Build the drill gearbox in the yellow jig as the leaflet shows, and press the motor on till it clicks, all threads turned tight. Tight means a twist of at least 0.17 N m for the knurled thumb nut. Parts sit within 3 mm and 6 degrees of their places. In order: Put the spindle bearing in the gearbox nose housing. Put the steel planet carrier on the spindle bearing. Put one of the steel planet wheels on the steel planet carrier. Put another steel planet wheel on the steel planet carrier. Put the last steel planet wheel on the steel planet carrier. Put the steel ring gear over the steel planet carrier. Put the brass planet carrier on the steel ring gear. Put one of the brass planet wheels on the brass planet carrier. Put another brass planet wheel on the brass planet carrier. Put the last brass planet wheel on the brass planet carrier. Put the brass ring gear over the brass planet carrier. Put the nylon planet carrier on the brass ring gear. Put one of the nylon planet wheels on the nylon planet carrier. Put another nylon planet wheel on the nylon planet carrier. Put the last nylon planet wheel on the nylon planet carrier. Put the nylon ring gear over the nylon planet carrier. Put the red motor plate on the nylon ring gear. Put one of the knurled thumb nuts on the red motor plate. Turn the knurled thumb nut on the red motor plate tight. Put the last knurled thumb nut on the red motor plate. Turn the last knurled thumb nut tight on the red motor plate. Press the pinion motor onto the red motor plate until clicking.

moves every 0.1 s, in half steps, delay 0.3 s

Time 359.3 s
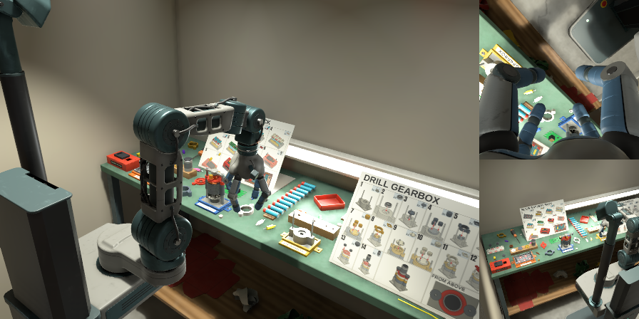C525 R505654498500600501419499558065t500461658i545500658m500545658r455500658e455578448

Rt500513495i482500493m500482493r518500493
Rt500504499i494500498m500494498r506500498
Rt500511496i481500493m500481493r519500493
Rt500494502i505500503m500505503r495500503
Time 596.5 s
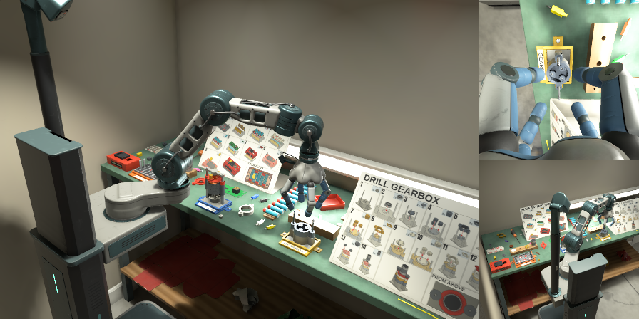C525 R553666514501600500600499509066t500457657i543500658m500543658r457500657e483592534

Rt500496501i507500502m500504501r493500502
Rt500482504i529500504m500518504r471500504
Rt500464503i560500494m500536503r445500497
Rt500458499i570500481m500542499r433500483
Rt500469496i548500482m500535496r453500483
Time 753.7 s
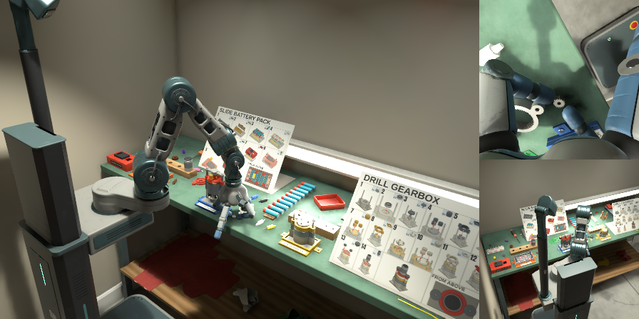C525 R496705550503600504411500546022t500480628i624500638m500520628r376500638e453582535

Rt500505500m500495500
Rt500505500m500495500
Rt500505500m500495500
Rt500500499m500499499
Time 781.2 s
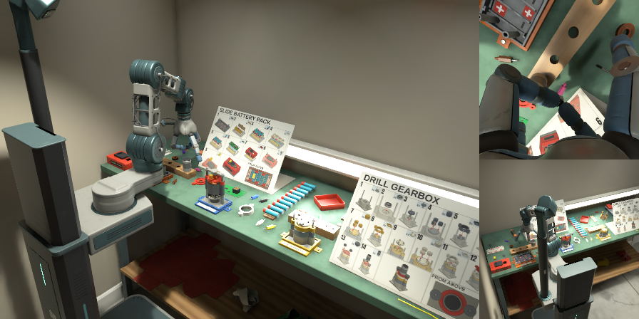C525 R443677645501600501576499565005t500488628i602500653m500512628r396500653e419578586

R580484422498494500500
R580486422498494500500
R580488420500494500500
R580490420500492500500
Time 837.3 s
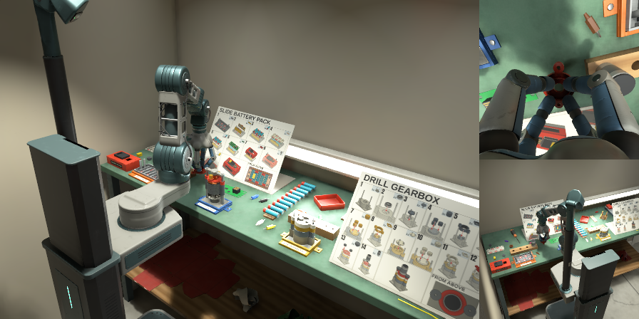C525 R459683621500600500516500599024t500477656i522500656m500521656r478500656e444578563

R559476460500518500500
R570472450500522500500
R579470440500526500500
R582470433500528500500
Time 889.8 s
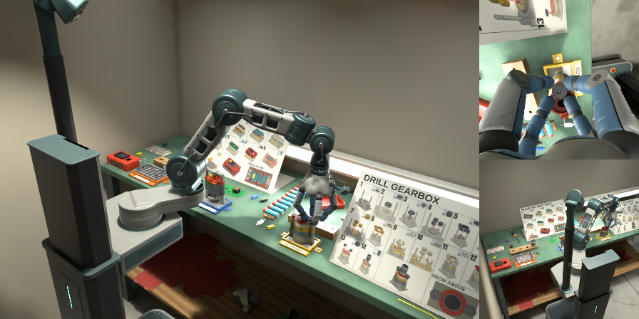C525 R560673508500600500400500506030t500476657i524500657m500525657r476500657e493589527

R498500500500390500500
R500500500500390500500
R500498498500390498500
R500500500500388500500
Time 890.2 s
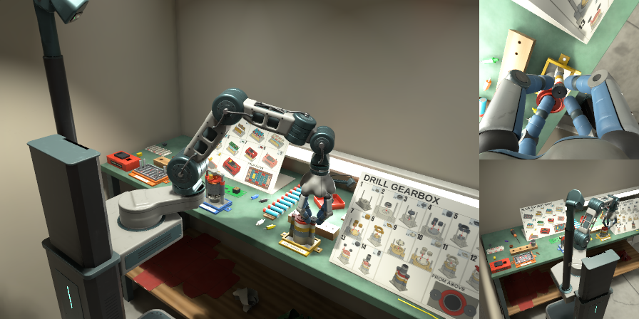C525 R560673508500600500420500440030t500476657i524500657m500525658r476500657e493588526

R500500500500390500500e498494482
R500500500500390500500
R498500498502390500500
R500500502502390500500
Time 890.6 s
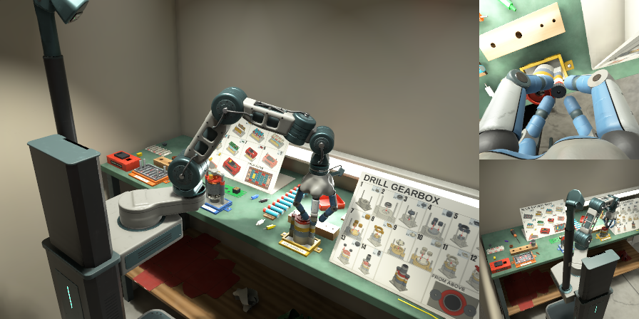C525 R559673507500600500487500401030t500476657i524500657m500525658r476500657e492587524

R500500502500390500500
R500500500500390500500
R500498500500390500500
R500500500500390500500
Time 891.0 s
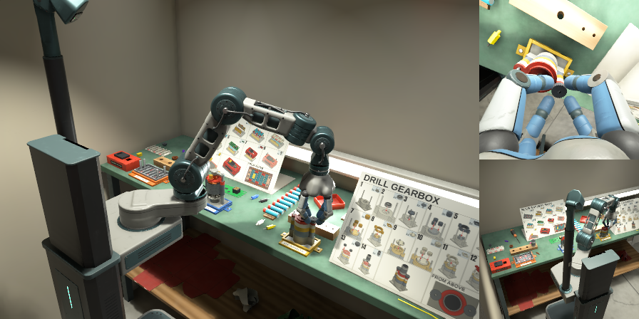C525 R559673508500600500562500421030t500476657i524500657m500525658r476500657e492586521

R500500500500390500500
R500500500500390500500
R500500500500390500500
R500500500500390500500
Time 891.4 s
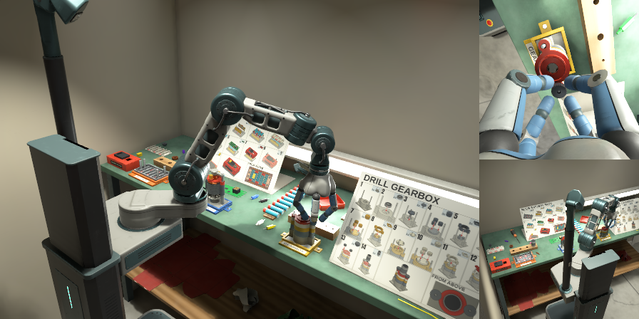C525 R559673508500600500599500489030t500476657i524500657m500525658r476500657e492586518

R500500500500390500500
R500500500500390500500
R500500500500390500500
R500500500500388500500t500505500i495500500m500495500r504500500
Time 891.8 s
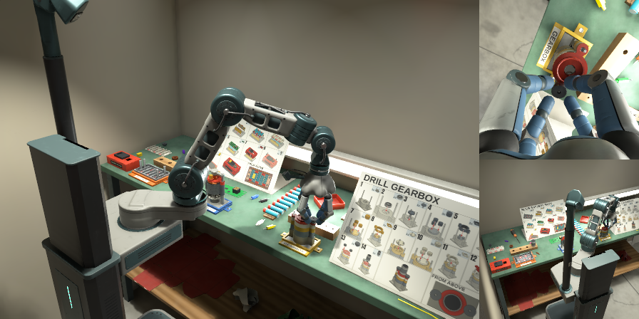C525 R560673508500600500577500564030t500476657i524500657m500525658r476500657e491585516

R500500500500388500500
R500500500500390500500t500505500m500495500r505500500
R500500500500390500500t500501500i501500500m500495500r505500500
R500500500500398500500i501500500m500500499r502500500
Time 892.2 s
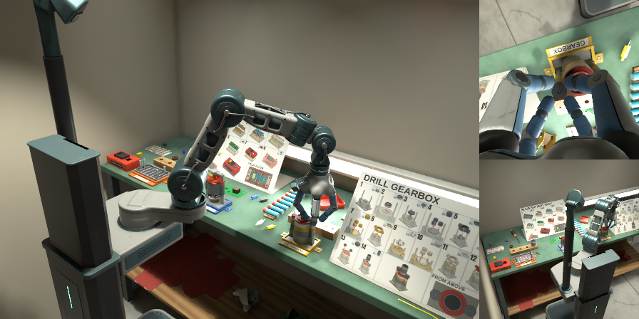C525 R560673508500600500508500600028t500477657i523500657m500524658r477500657e491586513

R500502500502434500500t500506497i490500496m500491496r507500496
R498504498502482500500t500512494i482500491m500483491r515500491
R498502500500540500500t500514493i480500490m500480489r518500490
R500502500498584500500t500511495i484500492m500483491r516500492
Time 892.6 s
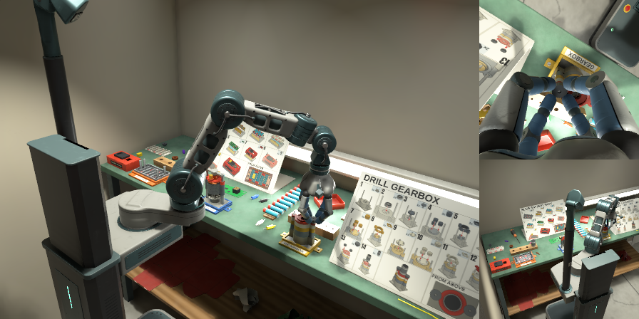C525 R560673508500600500435500576022t500479658i522500658m500520658r480500658e491586510

R500502500500604500500t500512494i482500491m500481490r517500491
R500502500500608500500t500513494i480500490m500479489r519500490
R500502500500608500500t500514493i479500489m500478488r520500489
R500502500500608500500
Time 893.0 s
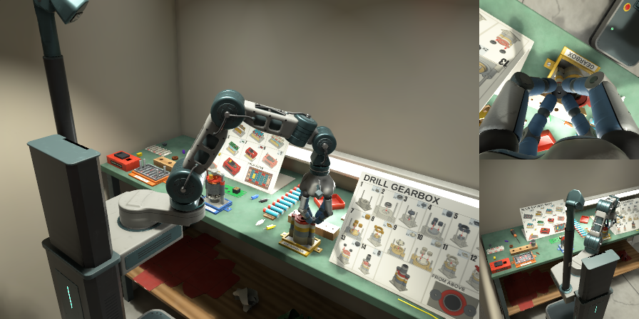C525 R560673508500600500451500587019t500482657i519500657m500519657r482500657e491586511

R500502500500608500500
R500502500500608502500
R500502502500610502500
R500502500500610500500
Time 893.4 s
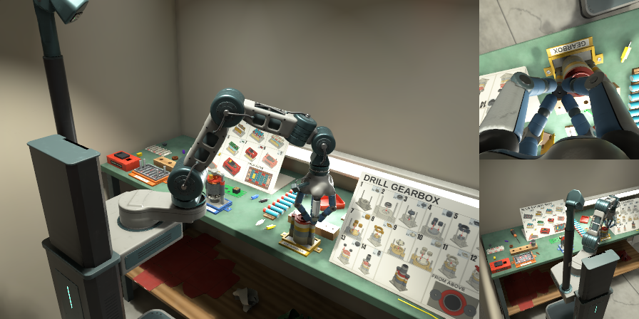C525 R559673507500600500525499597018t500482657i519500657m500519657r482500656e491585514

R500502500500608500500
R500502500500608500500
R502502500500608502500
R502502500500610500500e503502506
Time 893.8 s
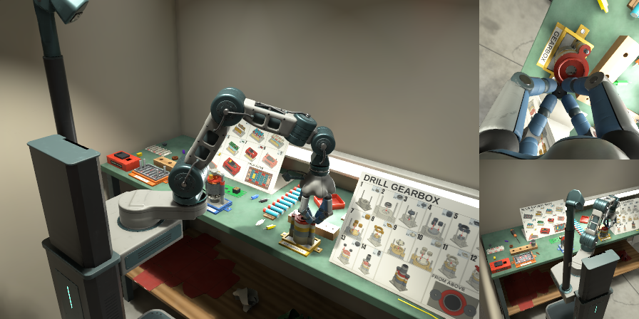C525 R559673507500600500586500551018t500482657i519500657m500519657r482500656e491586517

R502502500500610500500
R502502500500610500500
R502502500500610500500
R502502500500608500500
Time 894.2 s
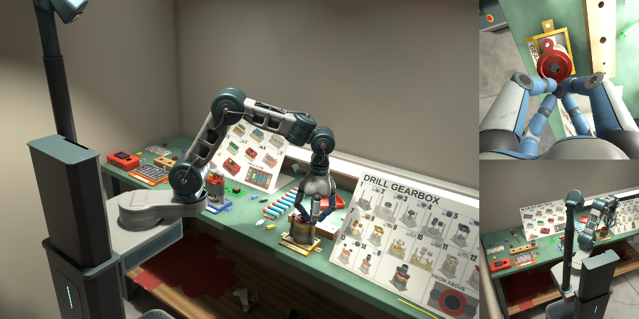C525 R559673508500600500597500476018t500482657i519500657m500519657r482500656e492586519

R502502500500608500500
R502502500500610500500
R500508500500610502500t500508496i486500493m500485492r515500492
R500510500500610502500t500507497i487500493m500487493
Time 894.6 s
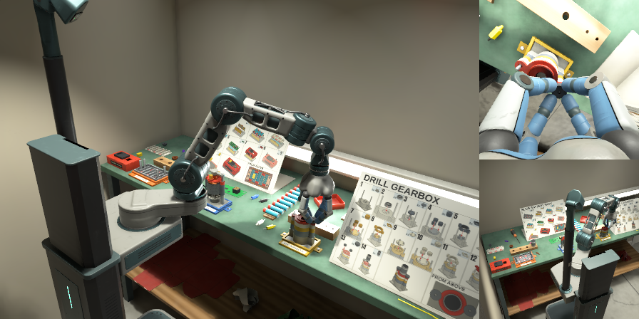C525 R559673508500600501552501415018t500482657i519500657m500519657r482500656e492586521

R500510502500610502500t500508496i486500492m500486492r514500492
R502512500500610502500i485500492m500485492r515500492
R502512500500610502500
R500512502500610500500
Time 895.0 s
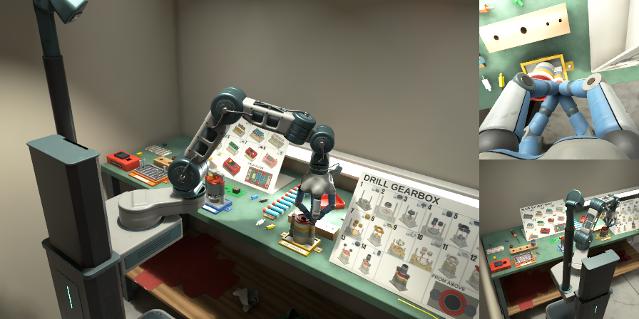C525 R559672507500600501477501403007t500487654i513500654m500512654r487500654e492587524

R500512502500610500500
R502512502500604502500
R502512502500568502500
hold
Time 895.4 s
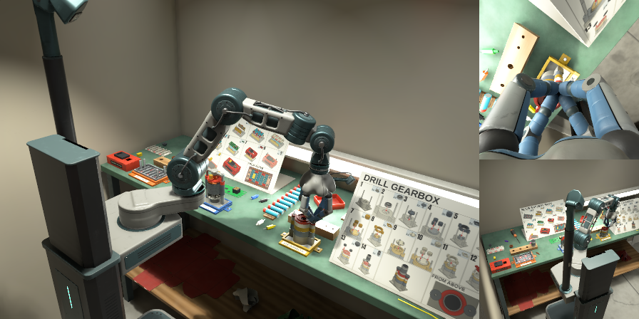C525 R559672507500600501416501447007t500487654i512500654m500512654r487500654e492588525

R502512500500506500500
hold
hold
R502506502r515500491
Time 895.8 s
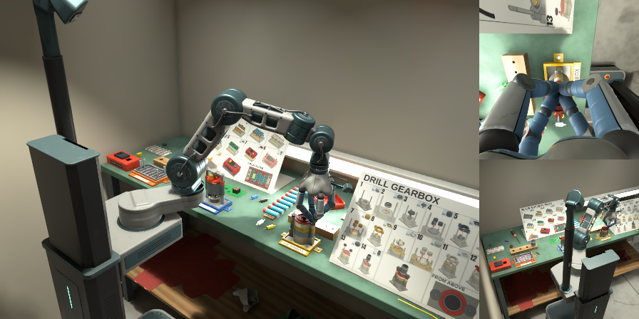C525 R559672507500600500400500492007t500487654i512500654m500512654r487500654e492589527

R502502502t500504498i492500495m500492495r509500495
R502496502t500495501i503500500m500503500r498500500
R502492500t500489503i511500503m500511503r490500503
R502490500t500489503i513500503m500513503r488500503
Ri510500503m500510503
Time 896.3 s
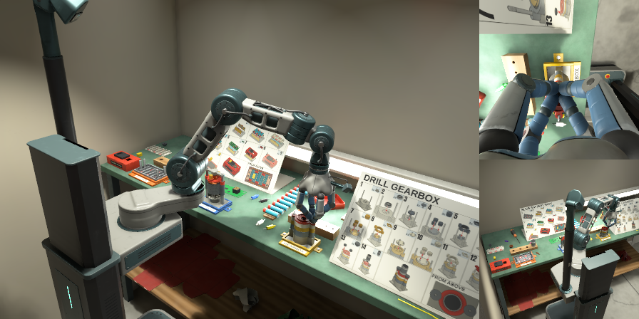C525 R559672507500600501400500493007t500487654i512500654m500512654r487500654e492589527

hold
hold
hold
Rt500499500
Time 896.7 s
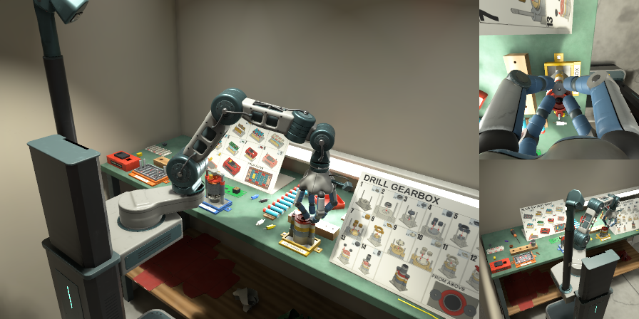C525 R560670507500600501400500493028t500476657i523500657m500523657r477500657e492589527

hold
R500498500
R500494500
R500484500
R500476500
R500476500
R500486500
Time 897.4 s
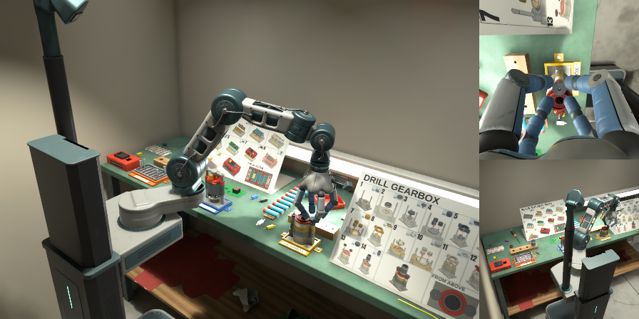C525 R560670507500600501400500493031t500475657i525500658m500525658r475500657e492588527

R500494500
hold
hold
hold
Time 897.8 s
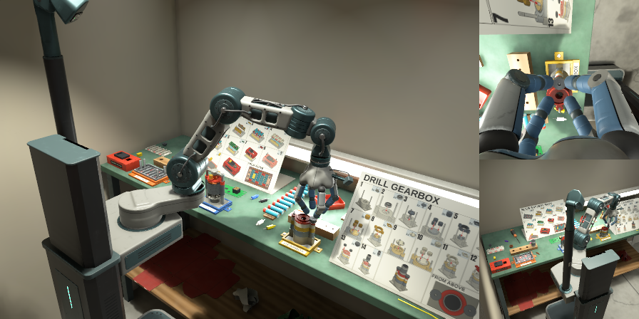C525 R560666508500600501400500493031t500475657i525500658m500525658r475500657e491588527

R486498515500488500500t500488500i512500500m500512500r488500500
R473496529500476500500t500476500i524500500m500524500r476500500
R456492547500462500500t500467500i534500500m500534500r466500500
R445488560500450500500t500464500i538500500m500538500r462500500
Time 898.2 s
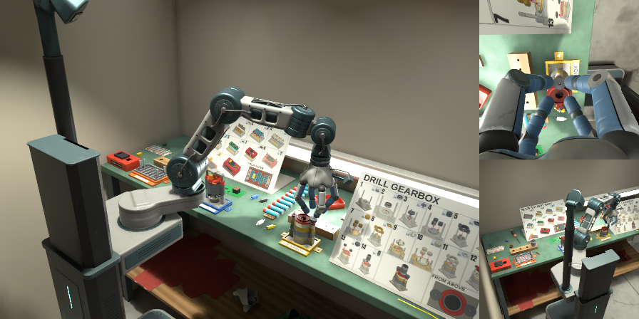C525 R559666508500600501400500492032t500474657i525500658m500525658r475500657e491588527

R433486573500440500500t500464500i539500500m500539500r461500500
R426486582500432500500t500467500i534500500m500534500r467500500
R422486586500430502500i524500499m500524499r476500499
R422486586500430502500t500490499
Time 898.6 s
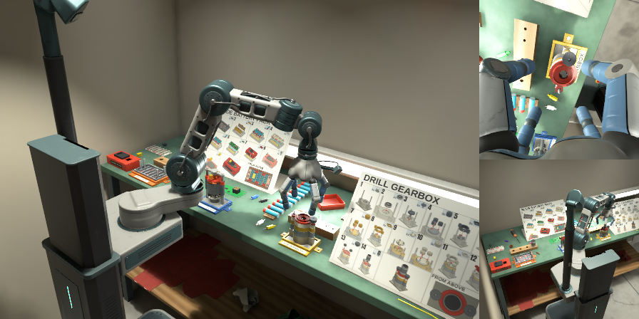C525 R550664518501600501407501463110t500434658i563500659m500563659r437500658e483583533

R422486586500430502500i505500499e418486529
R422486586500428500500e419490521
R422486584500430502500
R422486586500430502500
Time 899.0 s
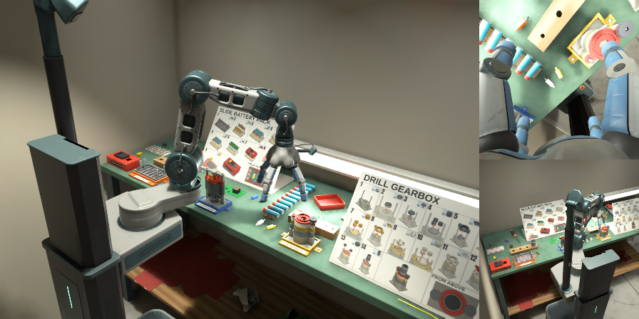C525 R533661536500600500437501422160t500407658i592500658m500592658r408500658e466579542

R422486586500430502500
R422486586500430502500
R422486586502430502500
R422488586502430502500
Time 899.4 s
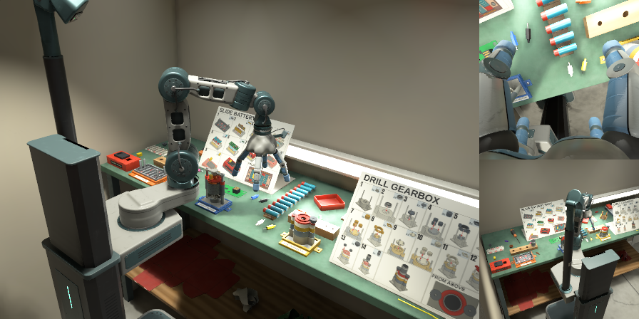C525 R517658554501600500484500401160t500407657i593500658m500593658r407500658e448577546

R420490584500430502500
R420492584500430500500
R420494586502428500500
R420498584502428502500
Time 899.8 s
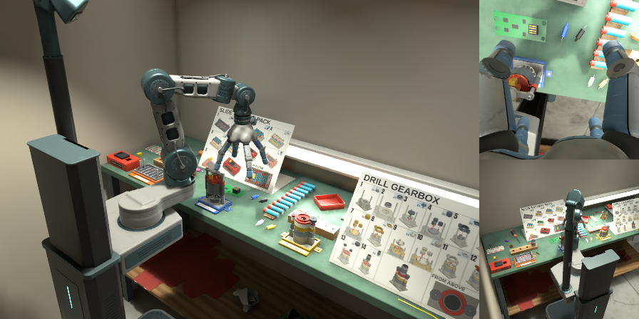C525 R500655572500600500535500406160t500407657i593500658m500593658r407500658e435579546

R420502584500428502500
R420506584500426502500
R420510584502426502500
R421516580502426500500
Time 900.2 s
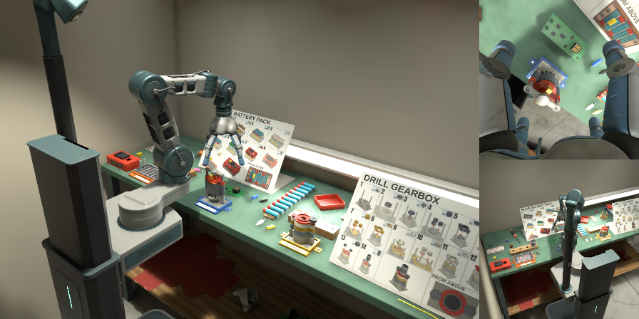C525 R483654589500600500577500437160t500407657i593500658m500593658r407500658e428580544

R425524576502426500500
R428528570500430500500
R441530560502440502500
R452528549502452502500
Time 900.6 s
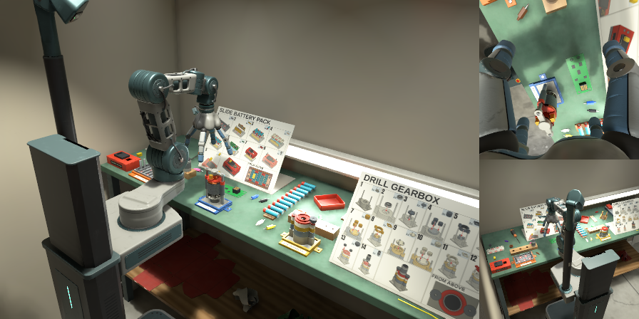C525 R466657606501600500599499486160t500407657i593500658m500593658r407500658e428579546

R464522534502464500500
R475516525502474500500
R487510513
hold
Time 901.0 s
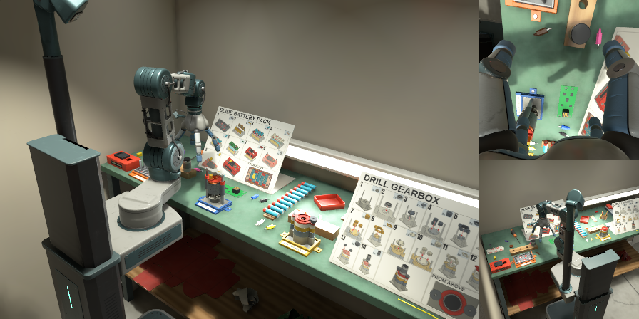C525 R454663618500600500596500527160t500407657i593500658m500593658r407500658e431578553

R500500500500500500500
hold
hold
R502500498 B497500500
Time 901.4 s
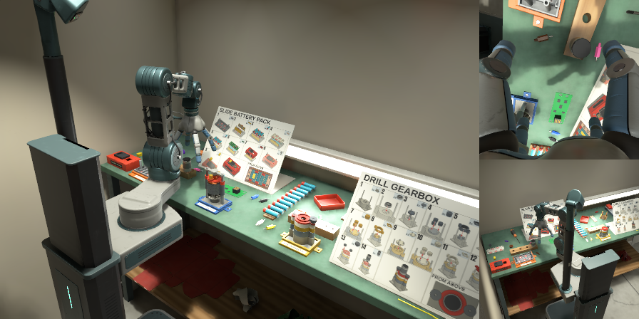C525 R452665621500600500594500535160t500407657i593500658m500593658r407500658e431577555

B489500500
B477500500
B465500500
B455500500
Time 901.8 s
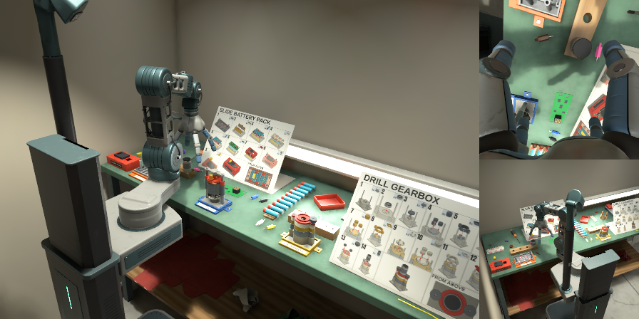C525 R451665620500600500593500536160t500407657i593500658m500593658r407500658e431577555

B447500500
B441500500
B438500501
B436500501
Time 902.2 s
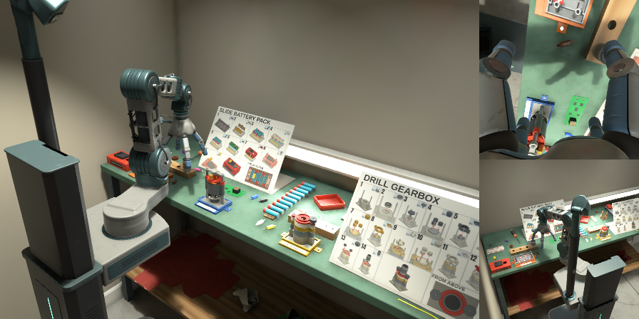C525 R441665607500600500593500536160t500407657i593500658m500593658r407500658e422577544

B437500501
B441500500
B447500500
B455500500
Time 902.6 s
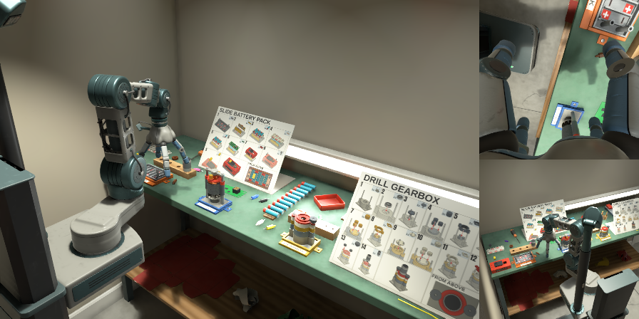C525 R424665585500600500593500536160t500407657i593500658m500593658r407500658e405577522

B465500500
B476500500
B487500500
B496500503
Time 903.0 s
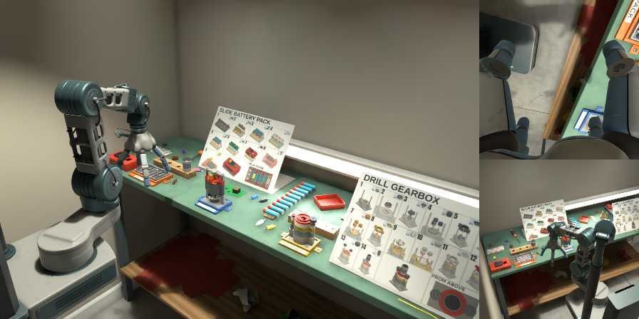C525 R411665569500600500593500536160t500407657i593500658m500593658r407500658e390577504

B501500510
B501500520
R498500502 B500500531
B500500541
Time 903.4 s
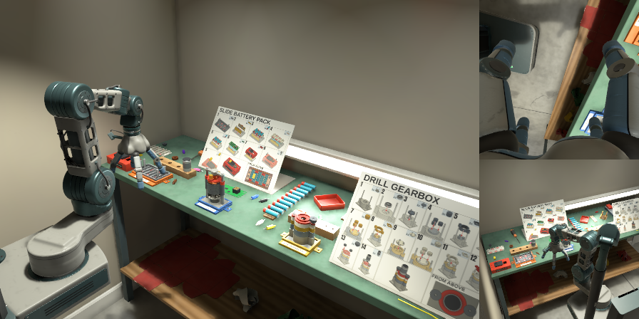C525 R406665564500600500593500536160t500407657i593500658m500593658r407500658e386577498

B500500549
R500500500 B500500556
B500500562
R498500499 B500500568
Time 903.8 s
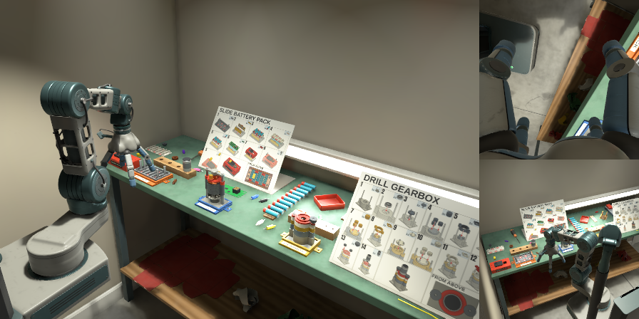C525 R395665568500600500589500546160t500407657i593500658m500593658r407500658e382577501

B500500572
B500500576
B500500579
B500500580
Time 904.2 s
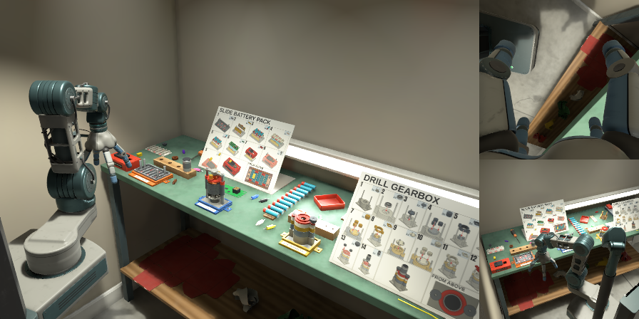C525 R371665572500600500578500562160t500407657i593500658m500593658r407500658e373577503

B500500580
B500500578
B500500575
B500500571
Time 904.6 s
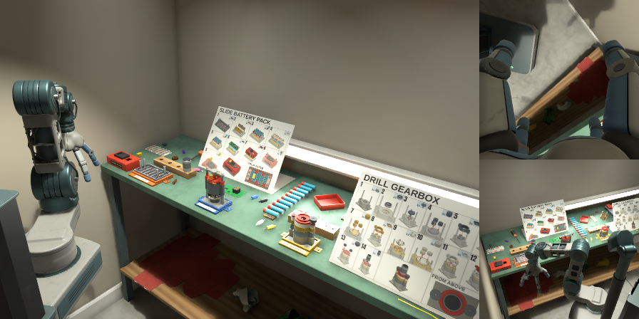C525 R343665570500600500561500579160t500407657i593500658m500593658r407500658e361577503

B500500566
B500500560
B500500552
B500500543
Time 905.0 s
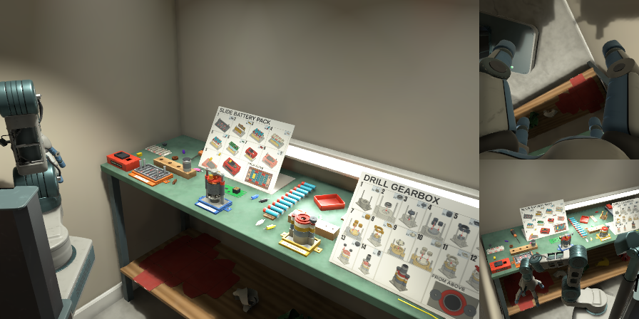C525 R317665562500600500542500591160t500407657i593500658m500593658r407500658e349577501

B500500534
B500500526
R503500501 B500500516
hold
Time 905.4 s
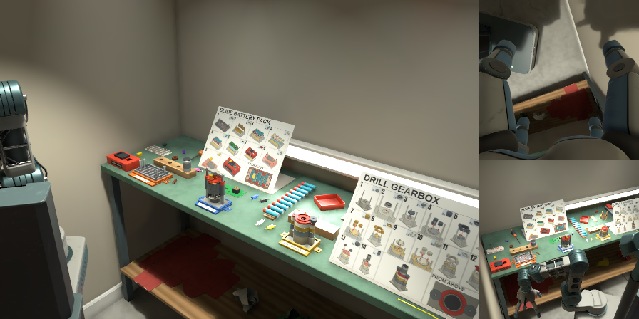C525 R301665554500600500528500596160t500407657i593500658m500593658r407500658e341577498

B503500495
B508500486
B514500475
R502500503 B520499465
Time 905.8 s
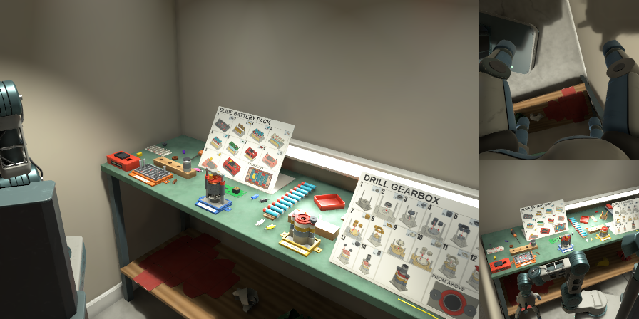C525 R297665551500600500524500597160t500407657i593500658m500593658r407500658e339577497

B526499456
R502500503 B530498450
B534498443
B538498437
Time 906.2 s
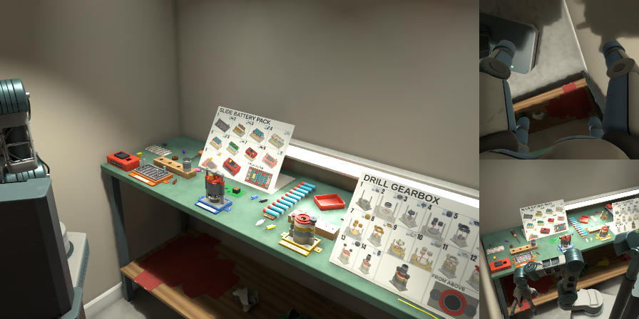C525 R304665563500600500532500595160t500407657i593500658m500593658r407500658e341577504

B542497432
R501500501 B545497426
B546497424
R503500500 B547496423
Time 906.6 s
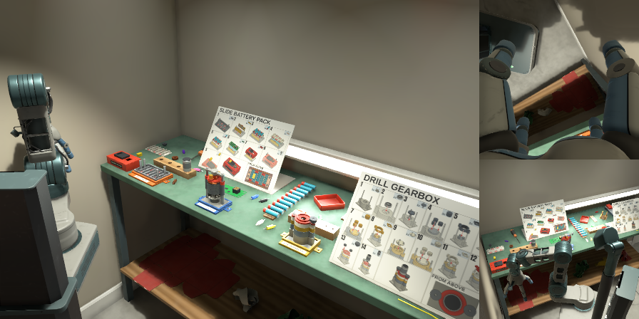C525 R322665588500600500549500587160t500407657i593500658m500593658r407500658e347577522

B548496421
B547496423
B546496425
B544497428
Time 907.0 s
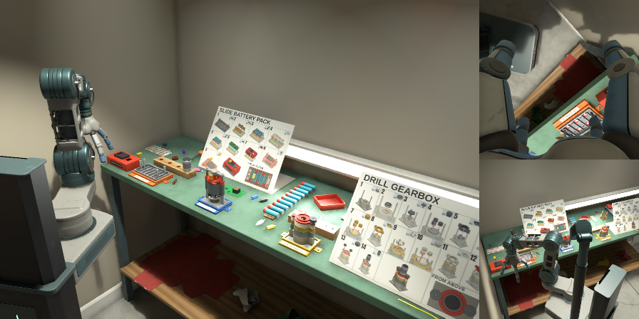C525 R352665615500600500568500573160t500407657i593500658m500593658r407500658e360577544

B542497433
B539497437
B535498443
B530498452
